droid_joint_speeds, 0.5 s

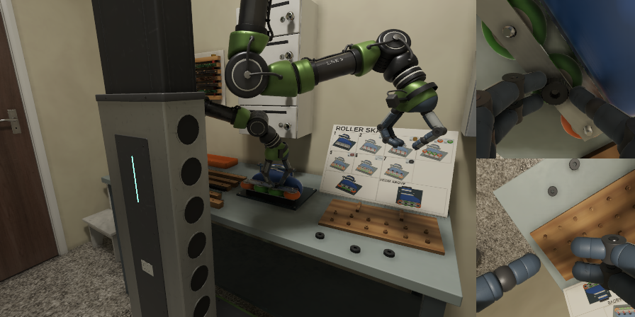R joints 52 -16 121 -35 -83 -121, 219 -502 279, 0 0 -100, 40 92 0, 24, tips 0 -21 129, 12 20 131, -12 20 131. L joints -56 -2 74 -18 -35 -153, 323 -108 86, 0 0 -100, 76 -65 0, 21, tips 0 21 145, 12 -17 146, -12 -18 147. Torso joints 823. Base. Camera -499 -523 426, 79 56 -26, 58 -82 -3

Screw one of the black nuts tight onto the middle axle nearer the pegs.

[0.00, 0.00, 0.00, 0.00, 0.00, 0.00, 0.81, 0.000, 0.000, 0.000, 0.000, 0.000, 0.000, 0.000, 0.000, 0.000, -0.16, 0.10, -0.10, -0.69, -0.52, 1.35, 0.84, 0.000, -0.004, 0.000, 0.000, 0.000, 0.000, 0.000, 0.000, 0.000, 0.000, 0.000, 0.000, 0.000]
